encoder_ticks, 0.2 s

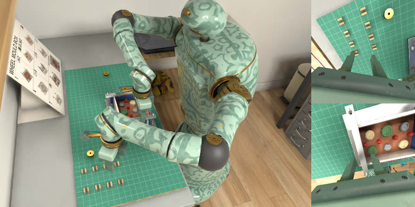R joints 124 -3 -101 98 135 -91 124, 397 88 85, 0 0 -100, 0 -100 0, 42. L joints 126 51 -111 99 133 -101 43, 544 284 94, 0 0 -100, -55 -83 0, 44. Torso joints 202. Base. Camera 598 775 867, -25 -67 -70, -95 29 6
3459,2008,898,3164,3581,1017,3459,42,3478,2624,788,3169,3566,899,2532,44,202,0,0,2048

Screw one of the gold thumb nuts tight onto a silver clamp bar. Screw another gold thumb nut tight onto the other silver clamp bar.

3456,2049,914,3193,3585,992,3391,44,3479,2622,788,3170,3567,900,2536,44,202,0,0,2048
